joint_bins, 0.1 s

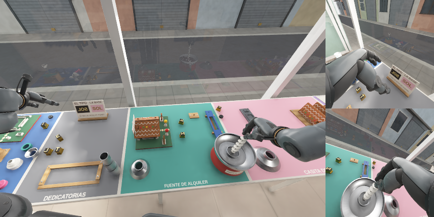R joints -20 71 14 126 -129 54 -136, 472 -310 257, 17 13 -98, 97 -19 15, 2, tips 18 36 123, 24 50 124, 6 59 124, -14 43 57. L joints 42 124 -81 119 27 -29 154, 501 581 327, 56 -16 -81, -26 -96 0, 80, tips 17 2 124, 28 -95 125, 6 -95 124, -13 -40 67. Torso joints 723. Base. Camera 129 10 729, 69 8 -72, 11 -99 0

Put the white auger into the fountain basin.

128 128 128 128 128 128 128 12 128 127 128 128 129 128 128 128 128 128 128 128 128 128 128 128 128 128 128 213 128 128 128 128 128 128 128 128 128 128 128 128 128 128 128 128
